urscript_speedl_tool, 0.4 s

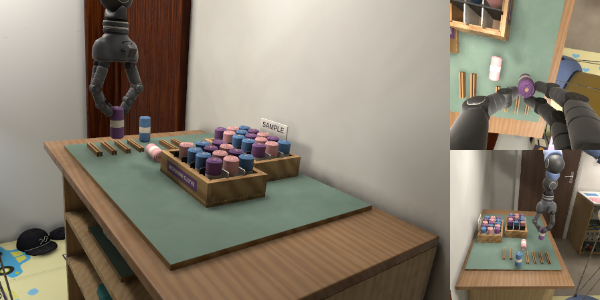R -262 183 950, 0 100 -1, -77 -1 -64, 17, tips 0 -22 176, 15 26 178, -15 8 177. Base. Camera 339, 2 28 96, 100 -8 0

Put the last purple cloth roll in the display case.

speedl(in_tool([0.193, -0.105, -0.067, 0.00, 0.02, -0.65]), a=5)
rq_move(251)
set_thumb([0.000, 0.000, 0.000])
set_index([0.000, 0.000, 0.000])
set_middle([0.000, 0.000, 0.000])
set_base([0.000, 0.000, 0.000])
